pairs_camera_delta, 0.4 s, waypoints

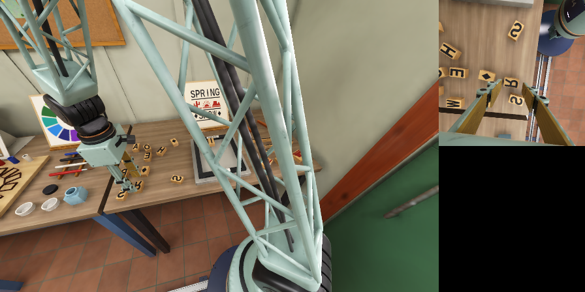R -355 141 607, 1 72 69, 18 68 -71, 62. Base. Head -29 43. Camera 584, 0 -73 -68

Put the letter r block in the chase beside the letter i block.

position x=+0 y=+6 z=+5 rotation rx=-0.5 ry=-0.5 rz=+0.5 | base forward=+0 left=+0 turn_left=+0.0 | head pan=+0.1 tilt=+0.0
